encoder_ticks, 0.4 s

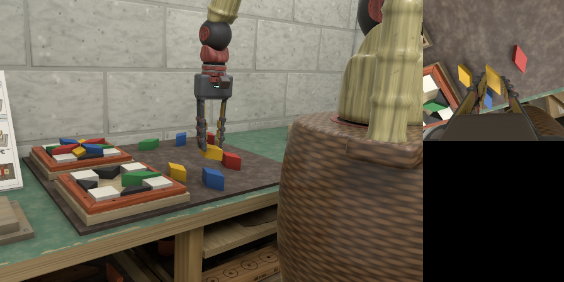R joints 3 8 41 107 0 22 24, 485 -23 959, 0 0 -100, -45 -89 0, 34. Torso joints 343. Base. Camera -138 673 1186, 65 -73 -23, -74 -67 5
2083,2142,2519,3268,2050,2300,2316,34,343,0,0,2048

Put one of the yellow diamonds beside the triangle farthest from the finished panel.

1962,2125,2505,3274,2052,2325,2527,25,343,0,0,2048
